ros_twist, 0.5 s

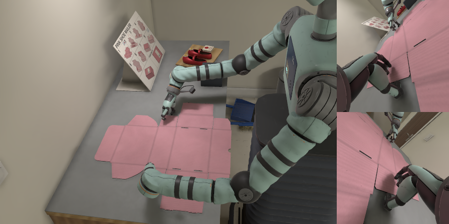R 536 -146 3, 8 19 -98, 38 90 20, 29, tips 12 11 91, 13 69 91, 5 37 63. L 528 208 3, 9 -18 -98, -41 89 -21, 29, tips 12 -12 91, 13 -69 91, 5 -37 63. Base. Camera 255 884 937, 20 -74 -64, -98 -19 -8

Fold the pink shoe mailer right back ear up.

right_twist: {linear: {x: 0.001, y: 0.015, z: 0.001}, angular: {x: 0.00, y: 0.00, z: 0.00}}
right_gripper: {position: 0.031}
right_thumb: {thumb_x: 0.002, thumb_y: -0.002, thumb_z: 0.000}
right_index: {index_x: 0.000, index_y: 0.000, index_z: 0.000}
right_middle: {middle_x: 0.000, middle_y: 0.000, middle_z: 0.000}
left_twist: {linear: {x: 0.002, y: -0.014, z: 0.000}, angular: {x: 0.00, y: 0.00, z: 0.00}}
left_gripper: {position: 0.031}
left_thumb: {thumb_x: 0.000, thumb_y: 0.004, thumb_z: -0.001}
left_index: {index_x: 0.000, index_y: 0.000, index_z: 0.000}
left_middle: {middle_x: 0.000, middle_y: 0.000, middle_z: 0.000}
cmd_vel: {linear: {x: 0.000, y: 0.000}, angular: {z: 0.000}}
